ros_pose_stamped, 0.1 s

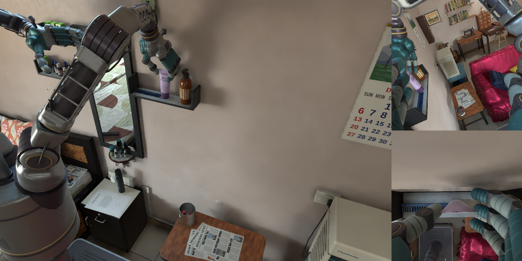R 744 -319 1542, 39 -2 -92, -1 -100 2, 66, tips 0 -45 231, 37 42 234, 0 49 235, -37 42 234. L 469 44 1675, -17 -96 -25, -92 24 -31, 202, tips 0 120 232, 37 -117 234, 0 -117 234, -37 -117 234. Camera -446 -1001 2143, 75 31 -59, 39 -92 1
right_pose: {position: {x: 0.7437, y: -0.3192, z: 1.5420}, orientation: {x: 0.980, y: -0.002, z: 0.197, w: 0.010}}
right_gripper: {position: 0.0664}
right_thumb: {thumb_x: 0.0000, thumb_y: -0.0453, thumb_z: 0.2308}
right_index: {index_x: 0.0368, index_y: 0.0416, index_z: 0.2336}
right_middle: {middle_x: 0.0000, middle_y: 0.0494, middle_z: 0.2349}
right_ring: {ring_x: -0.0368, ring_y: 0.0416, ring_z: 0.2336}
left_pose: {position: {x: 0.4691, y: 0.0441, z: 1.6749}, orientation: {x: 0.403, y: -0.679, z: 0.467, w: 0.399}}
left_gripper: {position: 0.2017}
left_thumb: {thumb_x: 0.0000, thumb_y: 0.1196, thumb_z: 0.2318}
left_index: {index_x: 0.0368, index_y: -0.1169, index_z: 0.2345}
left_middle: {middle_x: 0.0000, middle_y: -0.1169, middle_z: 0.2345}
left_ring: {ring_x: -0.0368, ring_y: -0.1169, ring_z: 0.2345}

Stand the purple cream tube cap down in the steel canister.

right_pose: {position: {x: 0.7423, y: -0.3196, z: 1.5493}, orientation: {x: 0.980, y: -0.002, z: 0.197, w: 0.009}}
right_gripper: {position: 0.0510}
right_thumb: {thumb_x: 0.0000, thumb_y: -0.0350, thumb_z: 0.2285}
right_index: {index_x: 0.0369, index_y: 0.0377, index_z: 0.2328}
right_middle: {middle_x: 0.0000, middle_y: 0.0348, middle_z: 0.2324}
right_ring: {ring_x: -0.0369, ring_y: 0.0377, ring_z: 0.2328}
left_pose: {position: {x: 0.4691, y: 0.0441, z: 1.6748}, orientation: {x: 0.402, y: -0.679, z: 0.467, w: 0.398}}
